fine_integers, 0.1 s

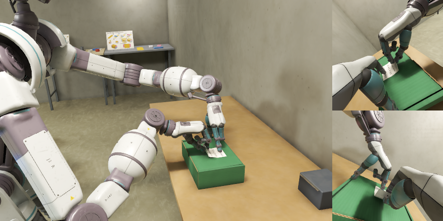R 671 -25 115, 48 1 -88, 87 -15 47, 0, tips 22 48 153, 25 65 154, 9 55 81. L 737 46 97, 1 2 -100, -2 100 2, 77, tips 21 8 153, 21 -123 155, 9 -55 93. Base. Camera 386 -996 666, 13 93 -36, 99 -16 -5
67121,-2524,11488,20979,18178,5438,0,2192,4815,15297,2510,6499,15444,864,5524,8103,73682,4649,9716,-353,31310,312,7698,2108,845,15337,2116,-12307,15472,892,-5480,9250,0,0,0

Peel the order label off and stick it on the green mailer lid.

67548,-2485,11161,22056,19085,3738,0,2331,5249,15180,2563,6123,15329,865,5531,8101,73683,4665,9107,-334,31343,705,7908,2117,842,15339,2216,-12807,15372,893,-5481,9262,3,18,1
